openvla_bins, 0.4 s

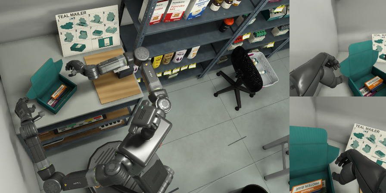R -468 -152 1763, -63 41 66, -37 -91 21, 27, tips 15 26 124, 21 68 125, 4 68 125, -12 69 122, -27 71 109. L -636 39 1590, 0 -25 97, 67 72 18, 27, tips 15 -26 124, 21 -68 125, 4 -68 125, -12 -69 122, -28 -71 109. Base. Camera 2620, 22 -41 -88

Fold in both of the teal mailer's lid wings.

139 101 137 94 96 162 74 128 128 128 128 128 128 128 128 128 128 128 128 128 128 128 122 110 127 161 142 85 73 128 128 128 128 128 128 128 128 128 128 128 128 128 128 128 128 128 128
